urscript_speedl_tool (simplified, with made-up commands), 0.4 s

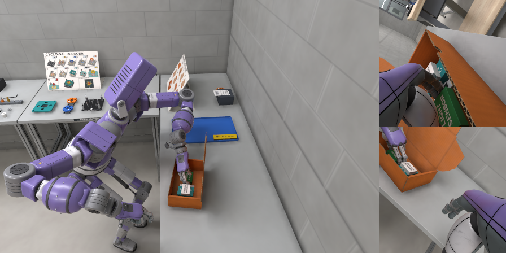R -212 940 569, 0 100 0, 97 0 26, 96, tips 15 -12 123, 24 106 124, 6 106 126, -10 40 66. L -5 1064 906, 40 91 -7, 11 2 99, 65, tips 14 -6 124, 24 -86 126, 6 -87 125, -10 -44 55. Base. Camera 1093, 0 62 78, 100 0 0

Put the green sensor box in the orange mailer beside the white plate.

right: speedl(in_tool([0.000, 0.000, 0.000, 0.00, 0.00, 0.00]), a=5)
right: rq_move(0)
right: set_thumb([0.000, 0.000, 0.000])
right: set_index([0.000, 0.000, 0.000])
right: set_middle([0.000, 0.000, 0.000])
right: set_ring([0.000, 0.000, 0.000])
left: speedl(in_tool([0.000, 0.000, 0.000, 0.00, 0.00, 0.00]), a=5)
left: rq_move(68)
left: set_thumb([-0.004, 0.039, 0.001])
left: set_index([0.000, -0.021, 0.000])
left: set_middle([0.000, -0.020, 0.002])
left: set_ring([0.000, 0.000, 0.000])
set_base([0.000, 0.000, 0.000])
